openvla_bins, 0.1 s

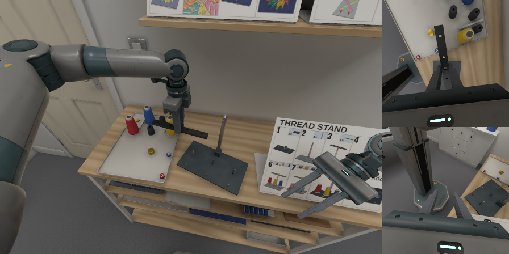R 296 223 460, -72 65 26, -36 -66 66, 49. L -47 3 648, -1 71 71, 34 -66 67, 23. Base. Head 6 45. Camera 630, 0 -70 -71

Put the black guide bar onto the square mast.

128 128 128 128 128 128 97 142 122 117 127 131 131 1 128 128 128 128 128
